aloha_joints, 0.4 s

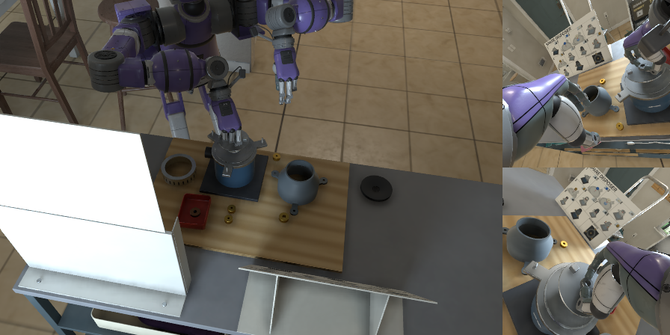R joints 134 29 -100 116 65 -82 94, 503 -28 175, 1 1 -100, 100 -7 1, 7, tips 18 31 107, 19 61 108, 6 45 63, -10 43 56. L joints 130 60 -77 131 78 -86 62, 444 154 255, 1 0 -100, -99 17 -1, 49, tips 15 -15 125, 24 -79 126, 6 -79 125, -10 -40 66. Torso joints 422. Base. Camera 1389 -337 1148, -60 25 -76, 38 93 1
[2.266, 1.043, -1.348, 2.290, 1.358, -1.501, 1.082, 0.51, 0.015, -0.015, 0.125, 0.024, -0.079, 0.126, 0.006, -0.079, 0.125, -0.010, -0.040, 0.066, 2.330, 0.513, -1.746, 2.032, 1.128, -1.438, 1.642, 0.08, 0.018, 0.031, 0.107, 0.019, 0.061, 0.108, 0.006, 0.045, 0.063, -0.010, 0.043, 0.056, 0.422, 0.000, 0.000, 0.000]

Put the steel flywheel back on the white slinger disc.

[2.266, 1.043, -1.348, 2.290, 1.357, -1.501, 1.083, 0.52, 0.015, -0.015, 0.125, 0.024, -0.080, 0.126, 0.006, -0.079, 0.125, -0.010, -0.040, 0.066, 2.319, 0.513, -1.752, 2.034, 1.114, -1.435, 1.649, 0.00, 0.018, 0.040, 0.102, 0.020, 0.050, 0.102, 0.006, 0.045, 0.063, -0.010, 0.043, 0.056, 0.422, 0.000, 0.000, 0.000]
